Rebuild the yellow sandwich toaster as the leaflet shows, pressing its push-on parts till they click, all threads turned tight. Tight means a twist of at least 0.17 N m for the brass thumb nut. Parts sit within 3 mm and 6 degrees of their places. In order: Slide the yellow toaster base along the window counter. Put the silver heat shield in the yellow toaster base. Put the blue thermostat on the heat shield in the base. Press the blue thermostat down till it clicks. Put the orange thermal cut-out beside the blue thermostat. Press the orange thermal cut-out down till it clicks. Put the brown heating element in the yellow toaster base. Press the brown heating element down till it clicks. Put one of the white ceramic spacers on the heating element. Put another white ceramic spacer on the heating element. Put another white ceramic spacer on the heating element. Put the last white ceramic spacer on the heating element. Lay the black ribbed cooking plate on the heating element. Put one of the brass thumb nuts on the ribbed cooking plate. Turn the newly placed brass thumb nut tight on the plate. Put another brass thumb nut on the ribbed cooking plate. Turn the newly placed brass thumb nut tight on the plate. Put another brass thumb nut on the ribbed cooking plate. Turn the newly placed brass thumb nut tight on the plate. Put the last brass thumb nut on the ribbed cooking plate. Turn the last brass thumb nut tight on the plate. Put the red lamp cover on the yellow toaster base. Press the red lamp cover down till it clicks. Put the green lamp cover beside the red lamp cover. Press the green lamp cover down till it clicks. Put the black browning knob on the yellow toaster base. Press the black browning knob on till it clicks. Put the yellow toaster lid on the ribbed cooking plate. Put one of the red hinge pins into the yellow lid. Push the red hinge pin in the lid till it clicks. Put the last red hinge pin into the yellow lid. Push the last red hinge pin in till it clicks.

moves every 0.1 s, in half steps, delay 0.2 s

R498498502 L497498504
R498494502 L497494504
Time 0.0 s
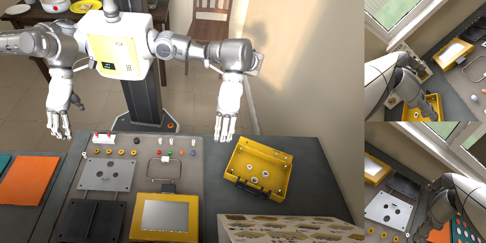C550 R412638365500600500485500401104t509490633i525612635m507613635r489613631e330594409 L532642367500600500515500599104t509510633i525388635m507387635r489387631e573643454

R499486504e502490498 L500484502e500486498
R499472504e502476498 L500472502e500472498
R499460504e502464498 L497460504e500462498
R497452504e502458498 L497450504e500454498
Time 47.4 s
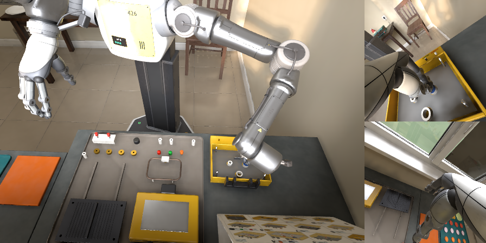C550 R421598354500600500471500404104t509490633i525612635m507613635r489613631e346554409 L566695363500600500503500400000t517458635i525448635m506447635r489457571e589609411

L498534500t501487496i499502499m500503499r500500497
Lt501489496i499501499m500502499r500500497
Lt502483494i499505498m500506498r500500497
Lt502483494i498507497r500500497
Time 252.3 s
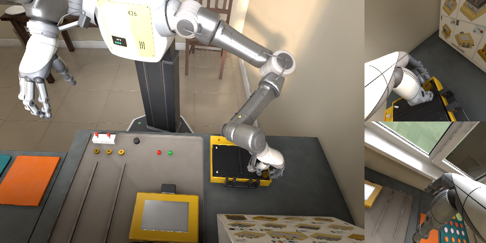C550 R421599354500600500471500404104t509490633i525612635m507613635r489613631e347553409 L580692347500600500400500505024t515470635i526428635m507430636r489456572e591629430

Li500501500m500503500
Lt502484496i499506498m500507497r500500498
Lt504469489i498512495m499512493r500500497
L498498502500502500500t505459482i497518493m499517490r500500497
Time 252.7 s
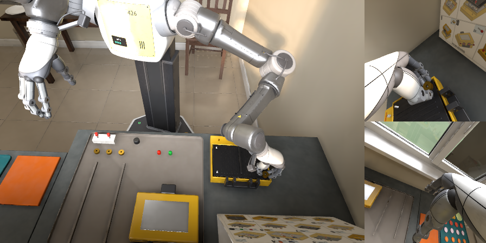C550 R421599354500600500471500404104t509490633i525612635m507613635r489613631e347553409 L581692348500600500400500505019t515469634i526433636m507435636r489456571e591629430

L500498502500512500500t505461482r500500497
L500496502500522500500t505462482m499518491r500500497
L500496500498526500500t505462482r500500497
L502496500498528500500t504462482r500500497
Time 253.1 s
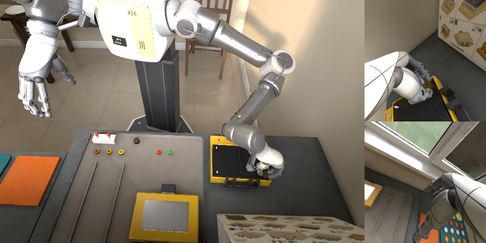C550 R421599354500600500471500404104t509490633i525612635m507613635r489613631e347553409 L580693348500600500401500511014t516465634i526434635m507435635r489456567e592627431

L502496500500528500500t504462482i497518493r500499497
L500496500500528500500t504462482m499517491r500499497
L500496500498518500500t504462482r500499497
L500496500498508500500t504463482
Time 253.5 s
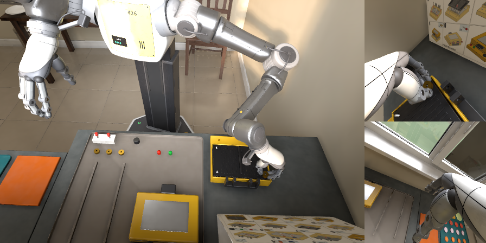C550 R421598354500600500471500404104t509490633i525612635m507613635r489613631e347553409 L580693348500600500404500528014t516465634i526434635m507436635r489456564e594624434

Lt504462482r500499498
Lt504462482
L500496500500504500500t504462482r500499499
L500496500500512500500t504462482
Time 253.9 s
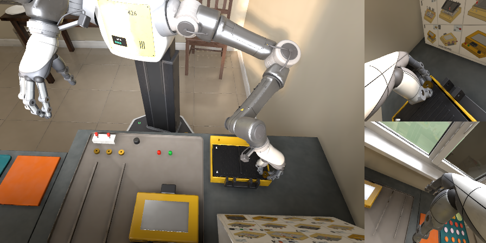C550 R421598354500600500471500404104t509490633i525612635m507613635r489613631e347553409 L580693348500600500406500535014t516465634i527434635m508435635r489454561e595622435

L500496500498522500500t505462482
L500496500498528500500t505462482e510470512
L500496500500530500500t505462482
L500496498500530500500t505462482
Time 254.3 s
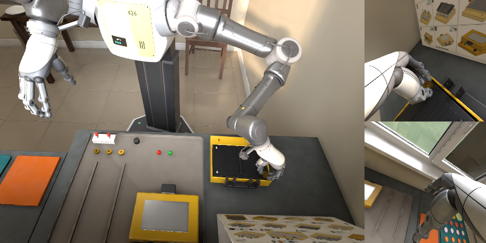C550 R421598354500600500471500404104t509490633i525612635m507613635r489613631e347553409 L580693348500600500410500544014t516465634i527434635m508435635r489454560e596620437

L500496498498528500500t505462483
L500496498498520500500t505462482m498516492
Lt505462482i495519492
L498496500t505463482i495520492m499513494
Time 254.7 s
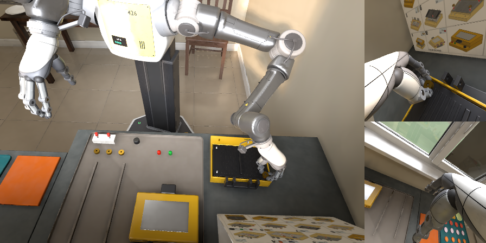C550 R421598354500600500471500404104t509490633i525612635m507613635r489613631e347553409 L581693348500600500420500560013t516465634i527433635m508438634r489454560e598614439

Lt505463482m500510495
Lt505463482i496522491
L500496500500510500500t504464482
L500496500500522500500t504464482
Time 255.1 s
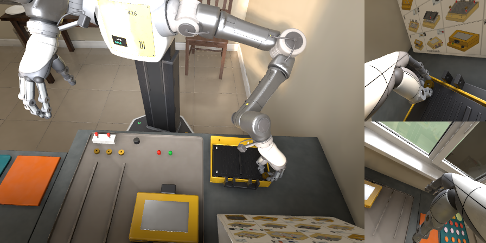C550 R421599354500600500471500404104t509490633i525612635m507613635r489613631e346554409 L580693348500600500422500562012t516464634i526432635m506440634r489454560e598613440

L500496502500526500500t504464483
L500496502500526502500t504464483
L500496502500526502500t504465483
L498496502500526500500t504465483i496524490m500508495
